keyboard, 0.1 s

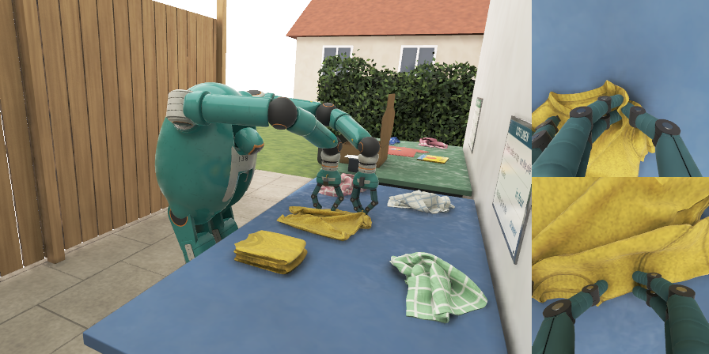R 246 450 1279, 0 100 0, -97 0 26, 33, tips 0 -26 145, 12 25 146, -12 24 146. L 372 442 1236, 2 100 1, 79 -1 -61, 0, tips 0 10 146, 12 -3 148, -12 -4 147. Base. Camera 1290, 1 26 97, 100 -4 0

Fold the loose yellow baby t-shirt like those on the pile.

R> s1
